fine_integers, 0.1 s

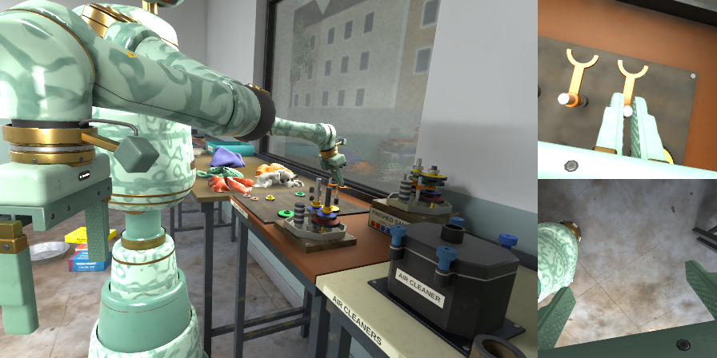R 141 -580 165, 0 0 -100, 0 -100 0, 110. L 664 273 94, 44 18 -88, 38 -93 0, 9. Base. Camera 322 -858 338, 5 98 -21, 100 -4 6
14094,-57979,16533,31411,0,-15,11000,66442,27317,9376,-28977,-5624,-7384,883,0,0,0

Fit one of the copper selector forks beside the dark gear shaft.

14055,-57985,16540,31410,1,-5,11000,66385,27312,10921,-28979,-5631,-7409,42,8,-6,-2
